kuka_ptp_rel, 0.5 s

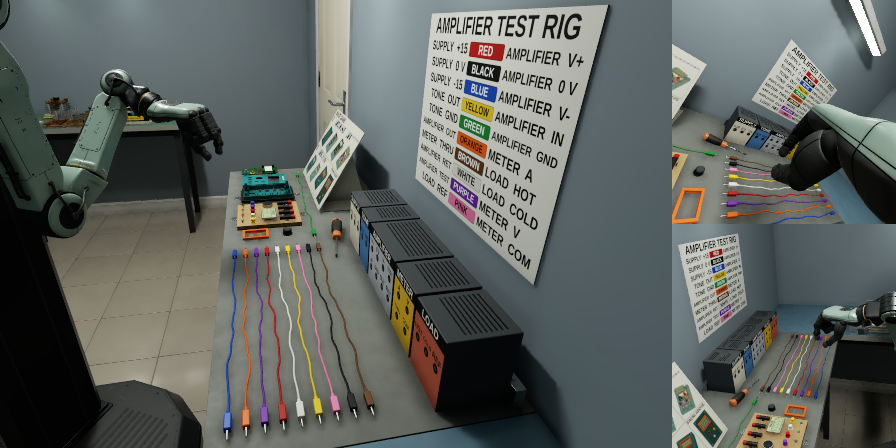R joints -92 2 135 -71 -107 48, 286 348 283, 46 5 -88, 88 3 46, 6, tips 19 38 149, 21 74 150, 8 53 89, -14 49 80. Torso joints 677. Base. Camera 891 -525 576, -27 86 -44, 95 30 1

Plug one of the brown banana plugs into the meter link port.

PTP_REL {A1 -0.08, A2 0.03, A3 -0.04, A4 -0.07, A5 -0.04, A6 0.01}
GRIP(6.2)
SET_base({forward 30.7, left -2.7, turn_left -10.05})
